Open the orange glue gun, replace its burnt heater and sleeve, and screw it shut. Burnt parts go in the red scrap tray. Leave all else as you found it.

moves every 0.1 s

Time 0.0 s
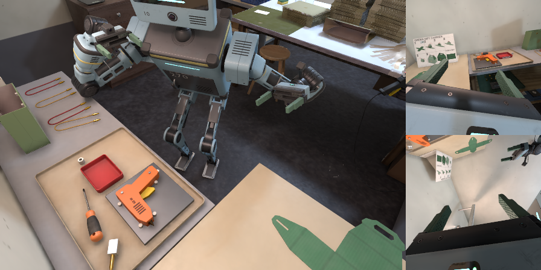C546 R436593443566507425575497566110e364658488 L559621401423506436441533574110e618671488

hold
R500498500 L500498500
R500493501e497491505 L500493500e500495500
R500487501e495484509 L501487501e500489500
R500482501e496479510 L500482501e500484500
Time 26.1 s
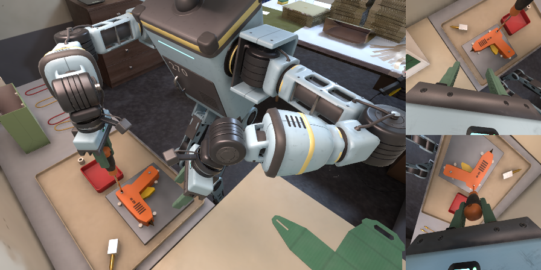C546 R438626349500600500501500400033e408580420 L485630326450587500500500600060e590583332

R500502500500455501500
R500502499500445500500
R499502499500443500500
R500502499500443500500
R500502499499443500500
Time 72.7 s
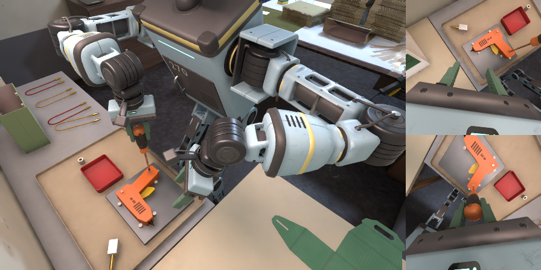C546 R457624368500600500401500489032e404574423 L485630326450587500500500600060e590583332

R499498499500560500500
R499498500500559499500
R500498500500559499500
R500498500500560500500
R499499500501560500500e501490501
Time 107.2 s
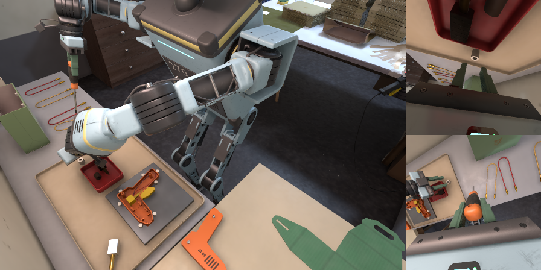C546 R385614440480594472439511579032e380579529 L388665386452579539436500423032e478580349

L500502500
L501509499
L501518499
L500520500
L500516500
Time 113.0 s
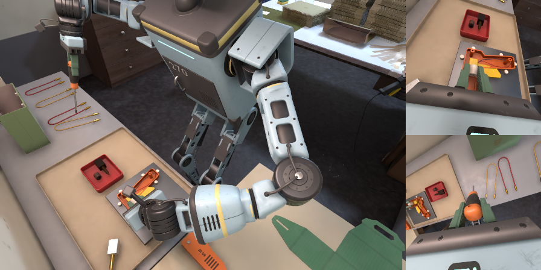C546 R385614440480594472439511579032e380579529 L448666340444562555570500571019e552611322

L499507501
L499505501
L499503501
L499503501
L499503501
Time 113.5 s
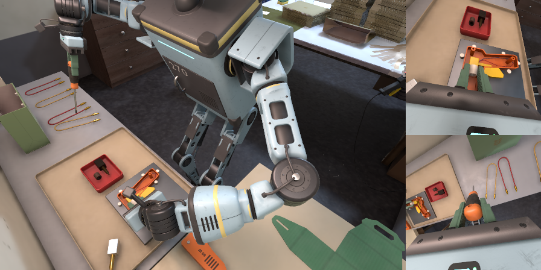C546 R385614440480594472439511579032e380579529 L447668341444562555570500571019e552612323

L500503500
L500503500
L500502500
L500501500
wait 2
L500501500500500500510
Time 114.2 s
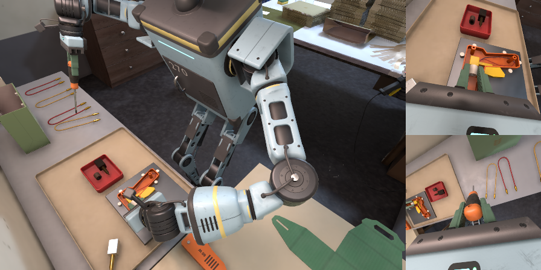C546 R385614440480594472439511579032e380579529 L447669341444562555570500571019e551613323

L500501500500500500503
L500494500e500493498
L500482500
L499475496498502499522
L498479491495505497500
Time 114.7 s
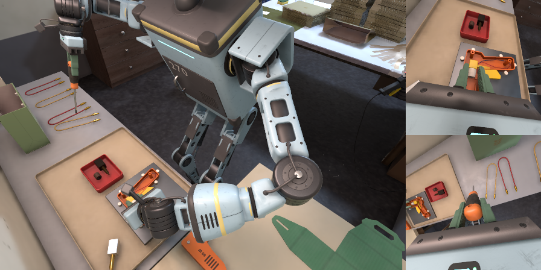C546 R385614440480594472439511579032e380579529 L447663340445563555571501571026e552609322

L494486481490510496500
L490496470485516493500
L487503461481522491500
L486506457479525490500
L487506457480525489500
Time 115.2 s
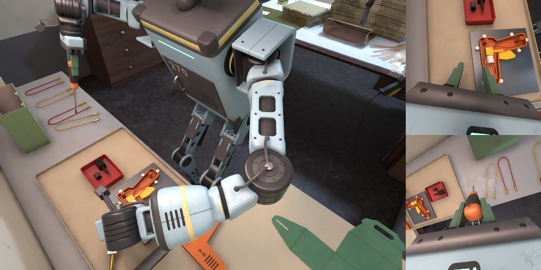C546 R385614440480594472439511579032e380579529 L442661324471583547590507543044e531602320

L489505461483523489500
L491504465486521490500
L494502478491513494500
hold
hold
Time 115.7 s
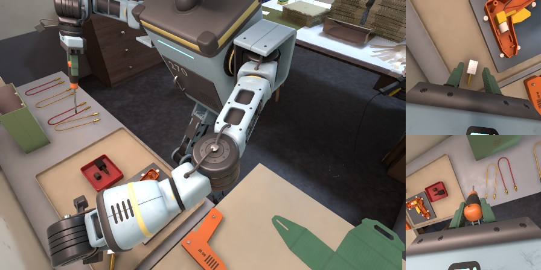C546 R385614440480594472439511579032e380579529 L438662310495594534599500514044e509598326

hold
L500510500500501500500
L500520501500502500500
L500521501
L500516500500501500500
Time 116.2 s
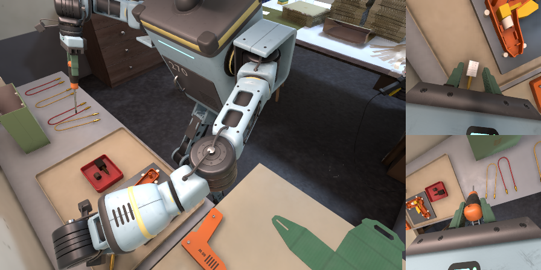C546 R385614440480594472439511579032e380579529 L438669310495594534599500513044e507601327

L500511500
L500508501
L500505500
L500504500
hold
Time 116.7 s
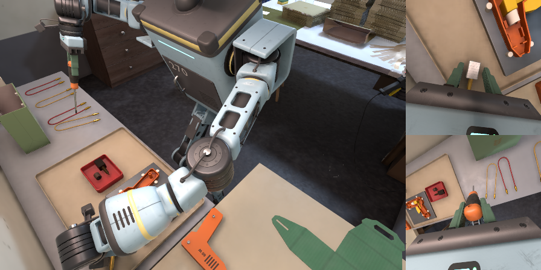C546 R385614440480594472439511579032e380579529 L438673310496594534599500512044e506603329

hold
L500499500500500500460
L500499500500500500460
L500500500500500500460
hold
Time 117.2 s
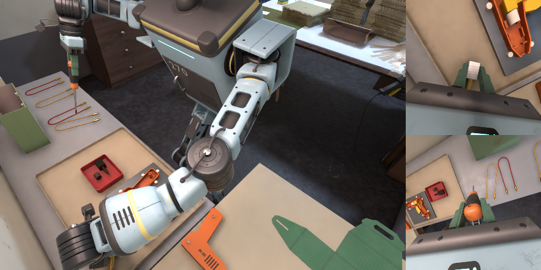C546 R385614440480594472439511579032e380579529 L438673310496594534599500512025e506603329

hold
hold
L502485502500498500500
L504472505500495500500
L508473513500489500500
L513485522500483500500e540488483
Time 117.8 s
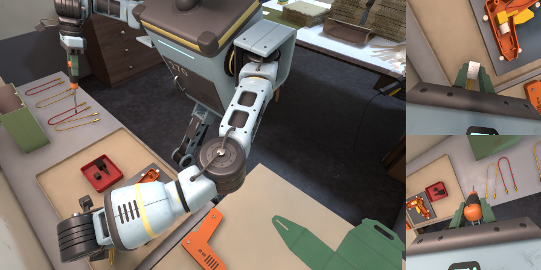C546 R385614440480594472439511579032e380579529 L440664313493594533598500521025e514599324

L516490527500480500500
L518490532500476501500
L520490536500473501500
L521493535501474501500
L518498531501477500500
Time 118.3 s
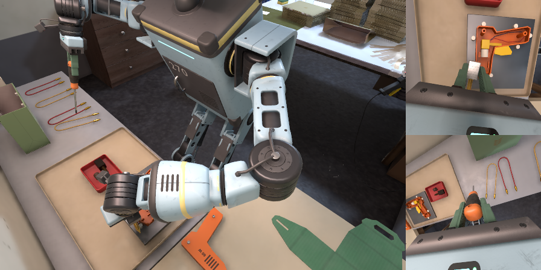C546 R385614440480594472439511579032e380579529 L450660330479594526579501561025e538594318

L512502521501484500500
L505504508
L501504501
hold
hold
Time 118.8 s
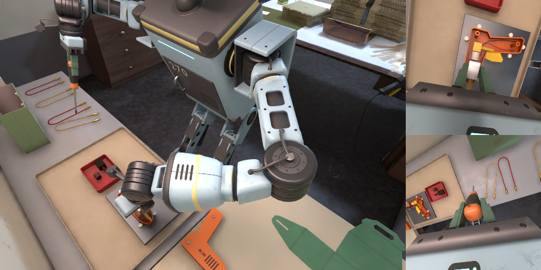C546 R385614440480594472439511579032e380579529 L453661335475594524570500571025e543595318

hold
L500507500494500501500
L501513500489500503500
L501512502487500503500e501498500
L501506502488500503500e499497500
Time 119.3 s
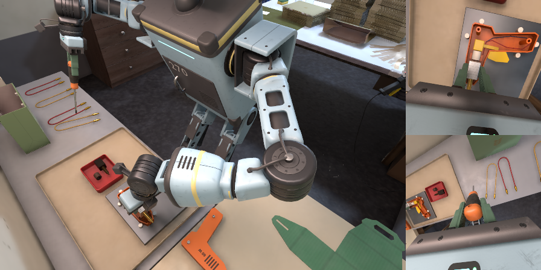C546 R385614440480594472439511579032e380579529 L453666335472596509570513570025e543595318

L500504501492500502500e499499500
L500504501
L500502502
L500501504501501500500
L500500502505501499500
